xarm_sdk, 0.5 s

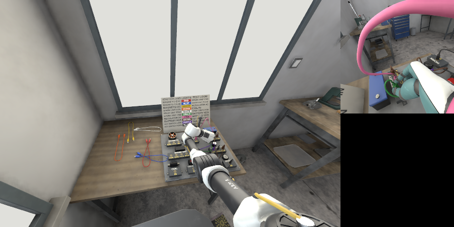R 556 -455 69, 49 -49 -72, -70 -71 0, 1, tips 11 35 125, 16 57 126, 7 44 67, -10 42 59, -21 40 54. Base. Camera 66 -9 740, 76 -20 -62, -25 -97 1
arm.set_servo_cartesian([555.8, -455.2, 69.1, 179.9, -43.6, -44.7])
arm.set_gripper_position(5)
arm.move_thumb(11.4, 35.1, 125.1)
arm.move_index(15.8, 56.9, 126.4)
arm.move_middle(6.8, 44.3, 67.0)
arm.move_ring(-10.3, 41.9, 59.3)
arm.move_little(-21.4, 40.2, 53.9)
base.move(0.0, 0.0, 0.0)

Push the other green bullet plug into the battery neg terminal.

arm.set_servo_cartesian([554.8, -455.6, 66.7, 179.8, -43.7, -44.7])
arm.set_gripper_position(0)
arm.move_thumb(15.4, 46.2, 122.0)
arm.move_index(17.3, 46.3, 122.9)
arm.move_middle(6.8, 44.3, 65.5)
arm.move_ring(-10.4, 41.9, 59.1)
arm.move_little(-21.0, 40.8, 53.5)
base.move(-0.1, 0.0, 0.0)
